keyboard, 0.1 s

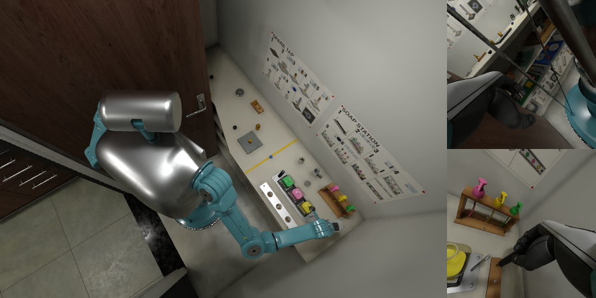R 475 1190 45, 4 100 1, 100 -4 5, 7, tips 16 36 124, 24 58 125, 6 58 125. L -307 1374 498, 4 100 0, -98 4 -21, 45, tips 15 -17 124, 24 -76 125, 7 -77 125. Base. Camera 2169, -2 94 34, 100 2 0

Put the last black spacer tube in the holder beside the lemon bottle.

R> a2 r19 w6 q1 x7 thumb -1 0 1
